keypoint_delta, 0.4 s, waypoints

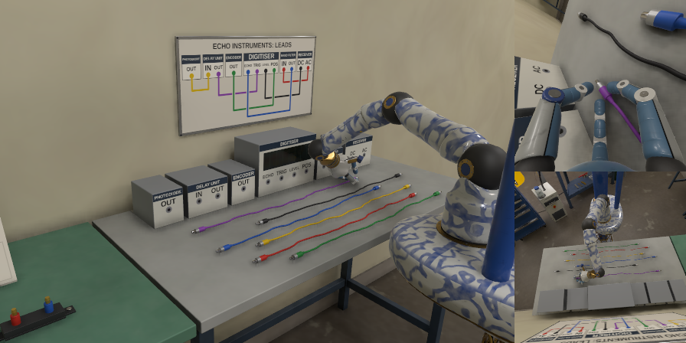R 380 555 1577, 63 57 53, -43 82 -37, 24, tips 0 -20 146, 18 10 146, -18 9 146. Base. Camera 1435, 1 33 95, 100 -2 0

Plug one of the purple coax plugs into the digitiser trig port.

R500506500496510495506490504t500508500i495498501m505498501 B500500500
